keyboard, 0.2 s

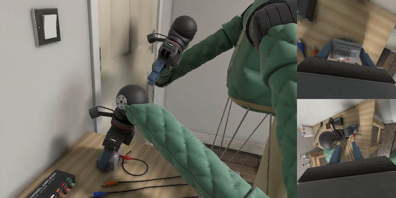R 23 237 686, -48 69 -54, 3 63 78, 34. L -103 449 572, -35 93 7, 18 0 98, 79. Camera 473, 2 41 91, 100 -5 0

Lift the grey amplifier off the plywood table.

R> a6 f14 s11 i1 L> d1 r22 w1 i2 q1 l1 x10
